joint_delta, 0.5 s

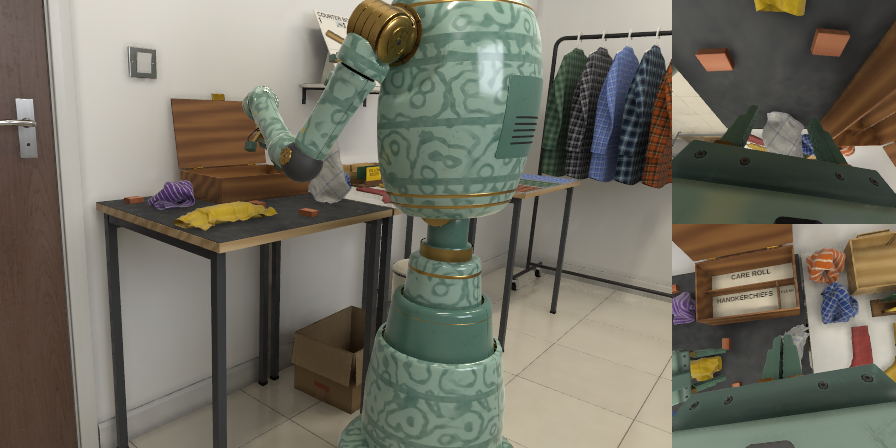R joints 64 26 -48 117 97 -141 -70, 510 -121 1080, 52 5 -86, 10 -99 0, 2. L joints 31 11 -19 100 92 -127 -22, 474 89 914, 7 -52 -85, 98 -13 15, 70. Torso joints 359. Base. Camera -597 1108 1094, 64 -74 -22, -75 -66 4

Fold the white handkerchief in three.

R497514586528560539295501 L502495526485528500502500 B500500500
